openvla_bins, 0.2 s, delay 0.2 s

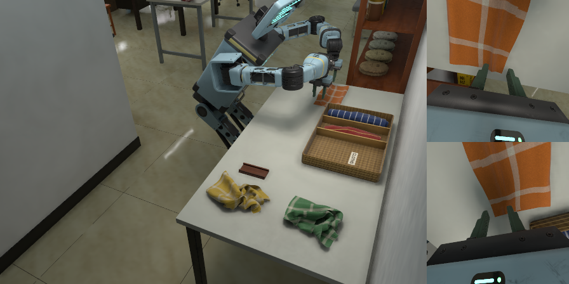R 580 -256 1914, 7 80 60, 83 29 -48, 40. L 682 -372 2047, 7 80 60, -88 -23 41, 40. Base. Camera 1825, -7 -80 -60

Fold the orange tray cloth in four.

131 126 124 130 151 145 92 123 120 125 128 128 128 93 128 128 128
